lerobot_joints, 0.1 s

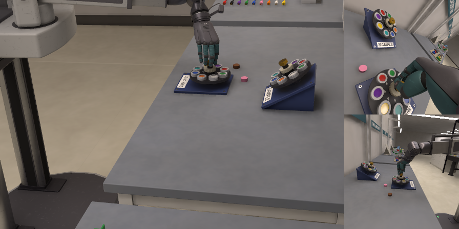R joints -11 83 99 -37 -75 82, 676 18 94, 0 0 -100, 45 -90 0, 3, tips 27 46 116, 22 62 123, 3 67 123, -12 59 120, -28 62 108. Torso joints 708. Base. Camera 969 -1817 831, -21 87 -45, 98 20 -7
{"j1.pos": -11.1, "j2.pos": 82.7, "j3.pos": 98.7, "j4.pos": -37.1, "j5.pos": -75.1, "j6.pos": 82.0, "grip.pos": 4, "thumb_x.pos": 26.5, "thumb_y.pos": 46.0, "thumb_z.pos": 116.3, "index_x.pos": 21.6, "index_y.pos": 61.8, "index_z.pos": 122.6, "middle_x.pos": 3.3, "middle_y.pos": 66.9, "middle_z.pos": 122.9, "ring_x.pos": -12.5, "ring_y.pos": 59.4, "ring_z.pos": 119.5, "little_x.pos": -27.6, "little_y.pos": 61.6, "little_z.pos": 107.7, "t1.pos": 708.4, "forward.pos": 0.0, "left.pos": 0.0, "turn_left.pos": 0.0}

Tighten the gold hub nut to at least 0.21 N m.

{"j1.pos": -11.2, "j2.pos": 82.5, "j3.pos": 94.3, "j4.pos": -36.9, "j5.pos": -75.1, "j6.pos": 81.4, "grip.pos": 27, "thumb_x.pos": 10.5, "thumb_y.pos": 26.0, "thumb_z.pos": 121.3, "index_x.pos": 21.6, "index_y.pos": 64.8, "index_z.pos": 122.6, "middle_x.pos": 3.6, "middle_y.pos": 68.0, "middle_z.pos": 123.5, "ring_x.pos": -12.5, "ring_y.pos": 60.9, "ring_z.pos": 119.5, "little_x.pos": -27.6, "little_y.pos": 63.1, "little_z.pos": 107.7, "t1.pos": 708.2, "forward.pos": -0.2, "left.pos": 0.2, "turn_left.pos": 0.0}
